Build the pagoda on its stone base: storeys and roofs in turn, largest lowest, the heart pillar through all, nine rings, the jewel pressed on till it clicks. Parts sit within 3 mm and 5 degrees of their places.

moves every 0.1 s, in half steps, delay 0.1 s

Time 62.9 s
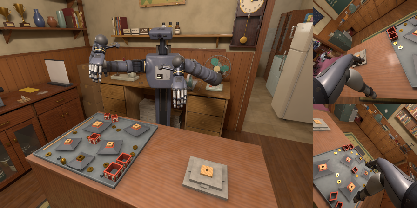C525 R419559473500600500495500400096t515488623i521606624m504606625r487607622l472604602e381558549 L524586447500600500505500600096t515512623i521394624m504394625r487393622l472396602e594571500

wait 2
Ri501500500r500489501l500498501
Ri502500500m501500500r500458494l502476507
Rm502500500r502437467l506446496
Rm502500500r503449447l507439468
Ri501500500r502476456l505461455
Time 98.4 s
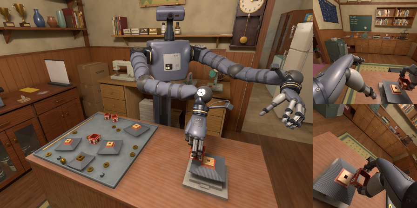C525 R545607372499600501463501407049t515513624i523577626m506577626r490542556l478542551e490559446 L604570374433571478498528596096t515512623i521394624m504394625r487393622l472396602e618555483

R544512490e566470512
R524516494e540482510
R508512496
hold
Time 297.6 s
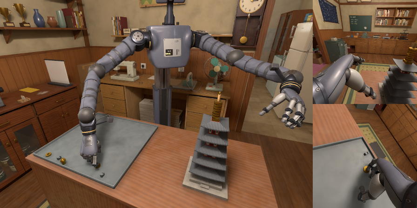C525 R427638394503597526513525404033t516514610i515581611m507543574r490540566l479539559e411550475 L604570374433571478498528596096t515512623i521394624m504394625r487393622l472396602e611535481

R500482490496500498500
R502492488488500498500t500504499i500497499
R502500488480500498500t500502499i500499499
R502504488476500496500t500503499i500497499m500500499r500500499l500501500
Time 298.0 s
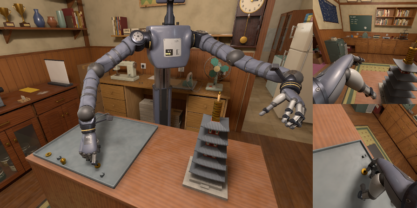C525 R428636390505599515514514402025t516519606i516575607m507543574r490540566l479539559e409550477 L604570374433571478498528596096t515512623i521394624m504394625r487393622l472396602e611535481

R502504488476502496500t500502500i500498500m500501500r499500500
R500504490480502498500t500501500i500498500
R502508486488500498500m500500501r500500501
R504512484i500498500m500500499r501500500
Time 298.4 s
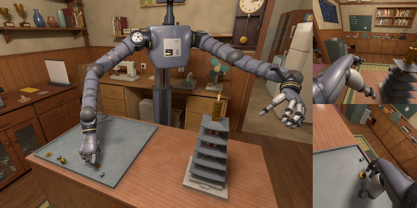C525 R428637387507600503513502401023t516521606i517573607m507544574r490540566l478539559e409552479 L604570374433571478498528596096t515512623i521394624m504394625r487393622l472396602e611535481

R502508488498500500500i500500501m500499500
Ri500501500
Ri500501500m500500501
Rr499500500
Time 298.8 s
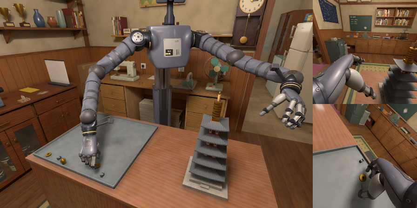C525 R428638386507600502513502401022t516521606i517573608m507543574r491540566l479540559e410553478 L604570374433571478498528596096t515512623i521394624m504394625r487393622l472396602e611535481

R500500500
R500508498
R500516496498502500500
R500520496
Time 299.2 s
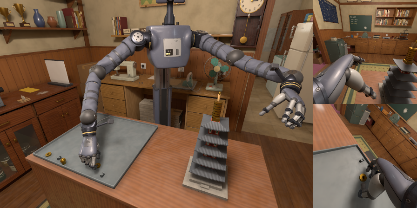C525 R428640385507600502512501401023t516521606i517573608m507544575r490540566l478540559e411554478 L604570374433571478498528596096t515512623i521394624m504394625r487393622l472396602e611535481

R500520498
R498516498498500502500
R500512500
R500506502500500500500
